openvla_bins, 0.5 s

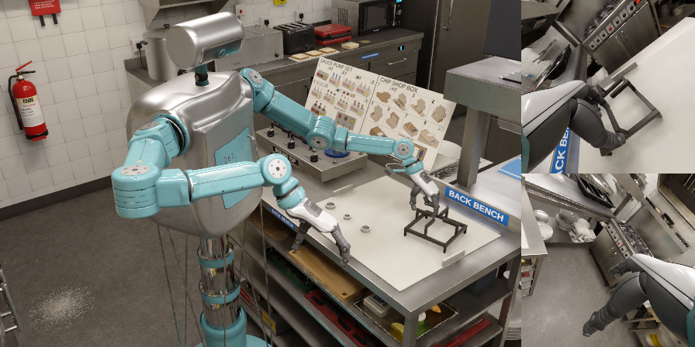R 133 177 1114, 5 88 47, 89 18 -43, 96, tips 15 -12 123, 21 106 124, 4 106 125. L 549 126 1666, 5 88 47, -70 -31 64, 37, tips 15 -11 124, 15 -82 125, 6 -44 74. Base. Camera 1006, -5 -88 -47

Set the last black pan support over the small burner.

128 128 128 128 128 128 255 128 128 128 128 128 128 128 128 128 129 130 129 128 128 128 42 131 98 118 132 159 117 128 128 126 128 128 128
